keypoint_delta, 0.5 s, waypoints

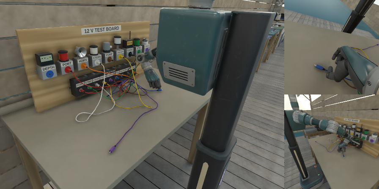R 125 521 1113, 26 96 11, 39 0 -92, 15, tips 17 26 107, 17 68 108, 7 44 75, -10 40 66, -22 39 60. Base. Camera 557, 2 46 89, 100 -5 0

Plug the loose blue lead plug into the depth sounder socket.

R519529529502500496499500504t500500500m500500499r500500499l500500500 B500500500
